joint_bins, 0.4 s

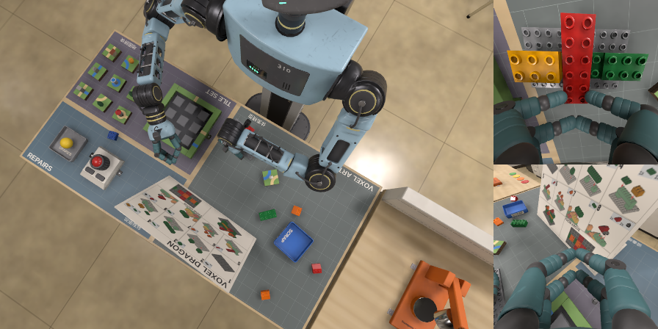R joints -12 50 -6 127 63 -47 70, 453 -173 165, 55 59 -59, 73 -68 0, 0, tips 19 -7 130, 19 7 130, -19 6 130, -19 -7 130. L joints 40 13 -81 107 42 -99 -13, 288 -30 46, -1 0 -100, 15 99 0, 20, tips 19 18 109, 19 -18 108, -19 -6 107, -19 6 107. Torso joints 781. Base. Camera 457 138 1115, -12 -9 -99, -53 85 -1

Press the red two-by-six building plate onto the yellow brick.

128 128 128 128 128 128 128 1 128 128 128 128 128 128 128 128 128 128 128 128 129 126 127 127 127 126 129 12 128 128 128 128 127 129 128 128 128 128 128 128 128 128 128 128
